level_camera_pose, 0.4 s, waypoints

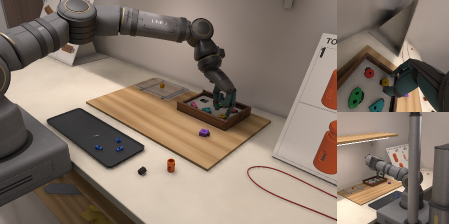R 151 359 696, 0 100 0, 53 0 -85, 17, tips 13 19 104, 13 60 105, 6 37 56. Base. Camera 1165, 0 47 88, 100 -1 0
R538590424500600500553500415017t500500500i500500500m500500500 B500500500

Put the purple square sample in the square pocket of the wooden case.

R531585415500600500507500400019t500498500i500501500m500500506
